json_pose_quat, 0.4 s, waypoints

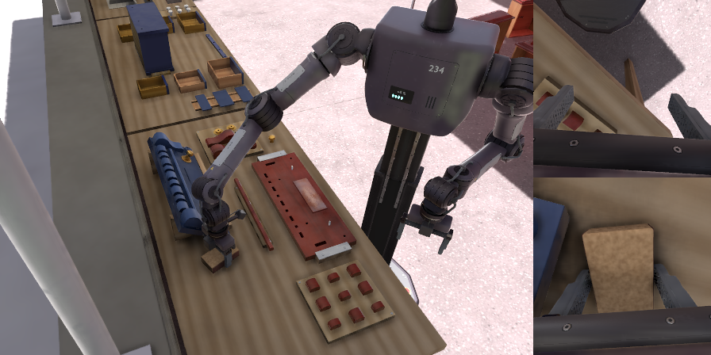R 505 -418 15, 0 0 -100, 35 94 0, 72. L 273 141 155, 0 0 -100, 0 100 0, 110. Base. Camera 1180 87 1137, -65 -33 -68, -46 89 1
{"right": {"position": [0.505, -0.418, 0.015], "rotation": [0.000, 0.177, 0.984, -0.002], "gripper": 0.072}, "left": {"position": [0.273, 0.141, 0.155], "rotation": [0.001, 0.000, -1.000, -0.001], "gripper": 0.110}, "base": [0.000, 0.000, 0.000]}

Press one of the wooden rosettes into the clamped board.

{"right": {"position": [0.505, -0.418, 0.019], "rotation": [-0.001, 0.177, 0.984, -0.003]}}
